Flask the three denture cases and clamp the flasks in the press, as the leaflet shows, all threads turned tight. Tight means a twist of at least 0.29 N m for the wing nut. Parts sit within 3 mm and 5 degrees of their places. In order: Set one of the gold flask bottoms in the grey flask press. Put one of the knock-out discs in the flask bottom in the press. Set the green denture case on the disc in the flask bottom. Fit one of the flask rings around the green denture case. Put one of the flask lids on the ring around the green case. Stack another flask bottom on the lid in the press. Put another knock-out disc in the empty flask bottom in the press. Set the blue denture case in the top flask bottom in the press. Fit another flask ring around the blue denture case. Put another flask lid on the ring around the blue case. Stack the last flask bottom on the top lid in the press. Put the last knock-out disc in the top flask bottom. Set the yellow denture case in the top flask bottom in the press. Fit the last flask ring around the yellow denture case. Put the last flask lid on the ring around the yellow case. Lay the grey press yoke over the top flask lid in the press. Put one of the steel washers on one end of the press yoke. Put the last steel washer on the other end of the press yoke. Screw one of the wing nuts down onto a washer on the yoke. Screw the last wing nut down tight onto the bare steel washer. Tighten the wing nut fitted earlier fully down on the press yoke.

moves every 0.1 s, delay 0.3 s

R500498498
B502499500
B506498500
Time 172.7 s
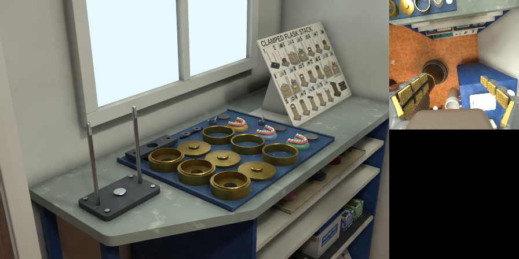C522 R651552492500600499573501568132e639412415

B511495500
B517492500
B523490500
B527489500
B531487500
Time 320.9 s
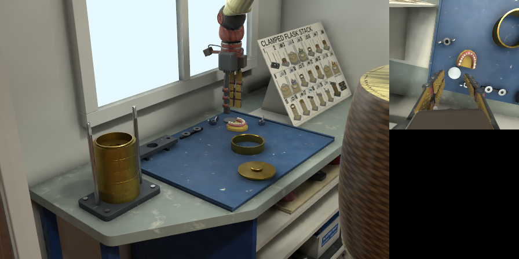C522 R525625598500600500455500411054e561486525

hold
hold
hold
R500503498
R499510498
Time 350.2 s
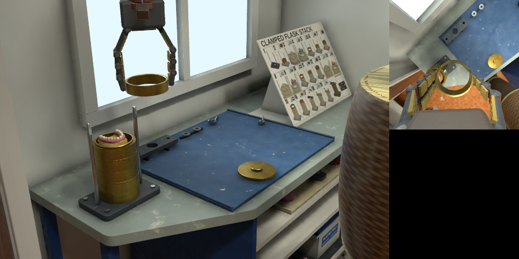C522 R466573495501600500599499516095e539435462

R482529484
R493536494
R501532499
R502520501
R503508501
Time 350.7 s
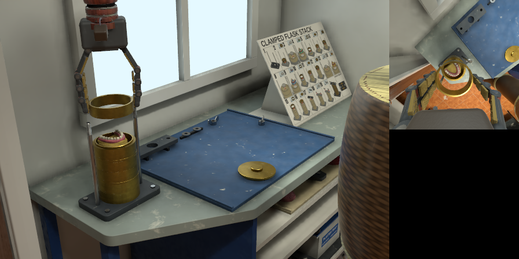C522 R451586485501600500599499516095e527446459

hold
hold
hold
R501498500
hold
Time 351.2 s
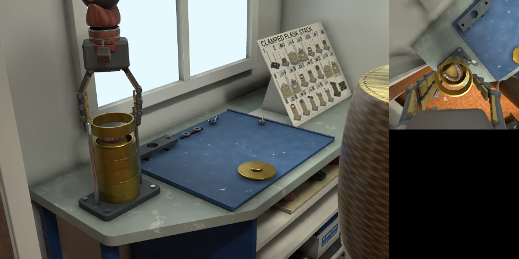C522 R452592485500600500599500516095e525449459

hold
R503497501
hold
hold
hold
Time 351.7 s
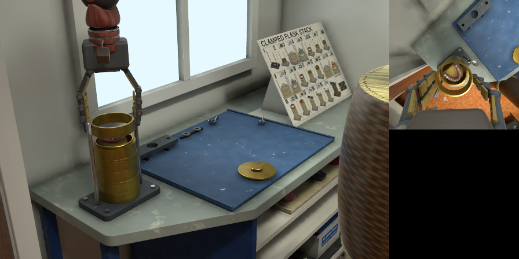C522 R451592485500600500599500516095e525449459

R501504499
R501510499
R501512500
R500509500
R502506500
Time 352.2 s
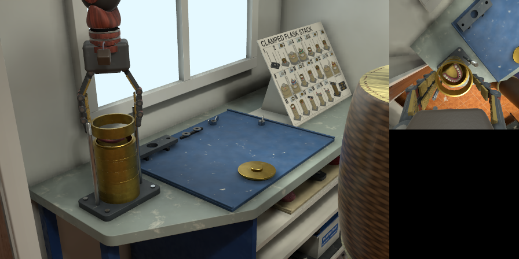C522 R452595485500600500599500516095e524451460

R503504500
R502501500
hold
hold
R502500500500500500510
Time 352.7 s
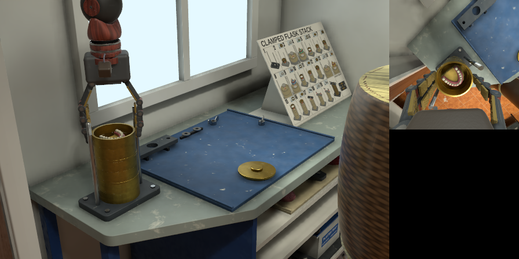C522 R451599485500600500599500516095e523454460

R502500500500500500509
Re494502502
hold
hold
hold
R502492499
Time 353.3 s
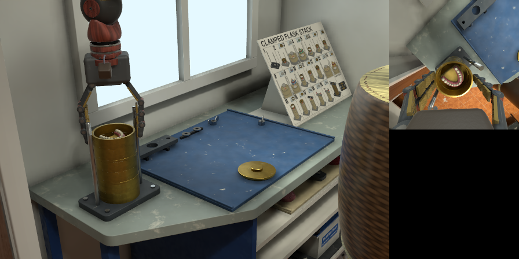C522 R451599485500600500599500516104e522454460

R502484499
R502471500
R503459500
R510455503500500500460
R523460507500500500460
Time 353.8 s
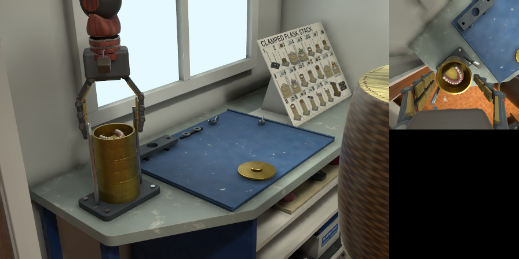C522 R452593485500600500599500516104e524450460

R537473512500500500460
R546487515
R552498516
R552503516500500499460
R550509516500500499460
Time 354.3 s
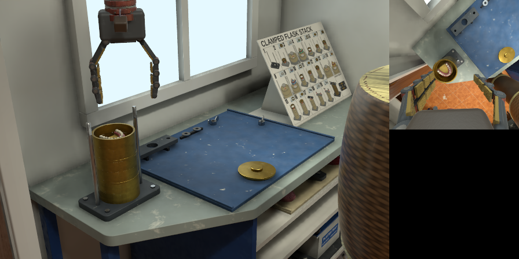C522 R466577489499600500599501517101e538435459

R547518515500500499460
R545526514500500499466
R542530514
R542532513
R542532513
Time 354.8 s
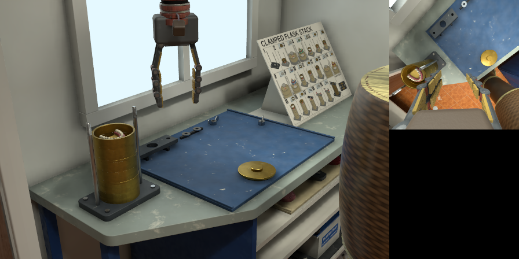C522 R492585496499600500599501517060e548431465

R541531513
R541532513
R541532513
R542532512
R540532512
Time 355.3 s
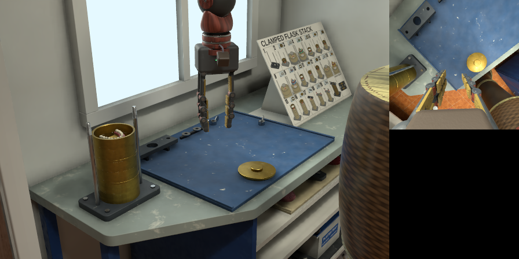C522 R514603503500600499599501517044e551439475

R537532511e501524527
R529528509e499522523
R517521506e496519516
R507513502
hold
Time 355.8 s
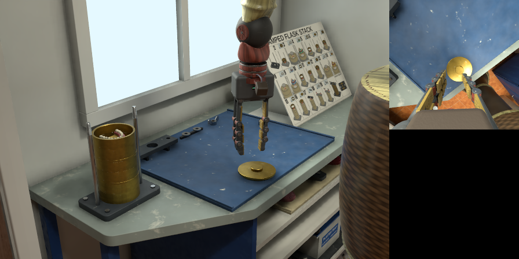C522 R533621508500600499599500517044e553450488

R501499499
hold
hold
hold
hold
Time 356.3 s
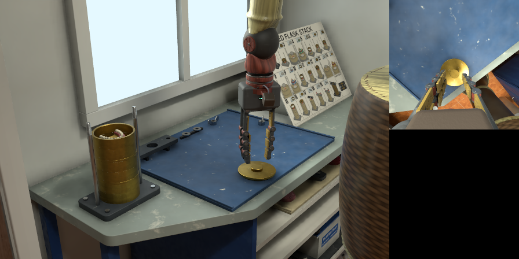C522 R535624508500600500599500517044e552453490

hold
R502507500
R502515501
R502517501
R501513501
R502507499
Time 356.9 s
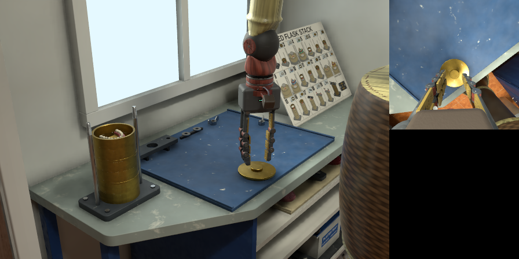C522 R535628508500600500599500517044e551456492

hold
hold
R502499500500500500460
R501499500500500500460
R501499500500500500460
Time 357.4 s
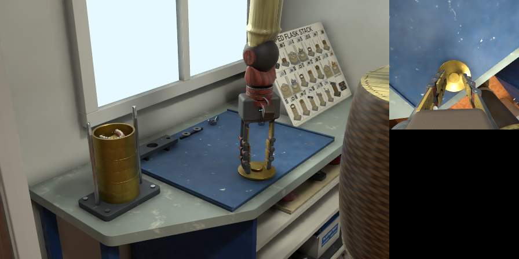C522 R535632509500600500599500517044e550459493

hold
hold
hold
R501499500501500501463
hold
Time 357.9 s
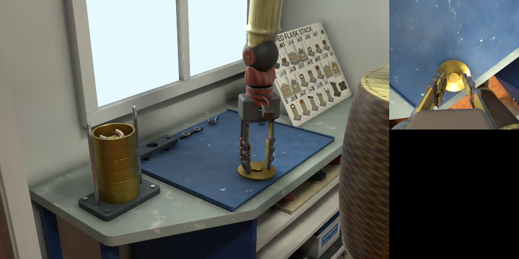C522 R535632509500600500599500517037e550459493

R501499500500500500500
hold
R501497500
R501490500
R499480499
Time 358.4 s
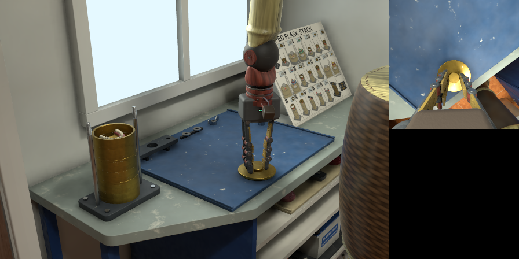C522 R535632509500600500599500517030e550459493

R491467496
R482456493
R471454490
R463458488
R460462487
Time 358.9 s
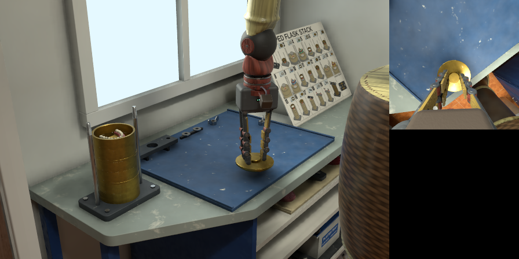C522 R531620507500600500599500516030e551449487

R458463487
R458462487
R459462487
R459461487
R459462487
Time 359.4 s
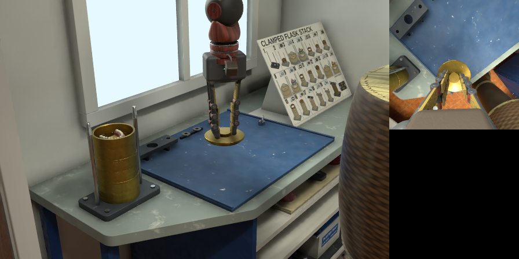C522 R510601501501600501599499517030e549437473

R459462487
R459462487
R459463487
R458465486
R455472485
